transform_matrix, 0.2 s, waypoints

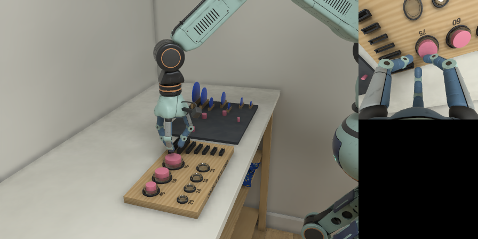R 487 289 70, 0 0 -100, 76 64 0, 26, tips 0 -21 147, 18 10 147, -18 10 147. Base. Camera 122 1093 504, 36 -85 -38, -93 -38 -4
matrix: -0.644 0.765 0.000 0.487 0.765 0.644 0.002 0.289 0.002 0.001 -1.000 0.070; gripper: 0.026; thumb: 0.000 -0.021 0.147; index: 0.018 0.010 0.147; middle: -0.018 0.010 0.147
base: 0.000 0.000 0.000

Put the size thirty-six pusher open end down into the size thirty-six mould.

matrix: -0.644 0.765 -0.002 0.491 0.765 0.644 -0.003 0.236 -0.001 -0.003 -1.000 0.070; thumb: 0.000 -0.020 0.147; index: 0.019 0.011 0.147
